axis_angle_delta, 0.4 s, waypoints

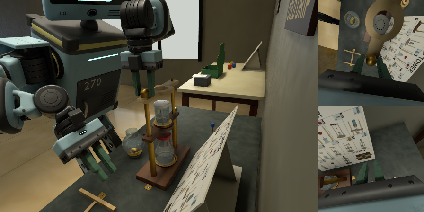R 472 -344 221, 64 1 -77, 0 -100 -1, 18. L 457 -140 353, -1 -1 -100, 100 9 -1, 36. Base. Camera 760 -548 519, -49 78 -39, 86 50 -7

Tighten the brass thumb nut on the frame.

right position: 0.0 0.0 0.0
left position: 0.0 0.0 0.0; rotation: 0.00 0.00 -1.00 29.0; gripper: 2.6
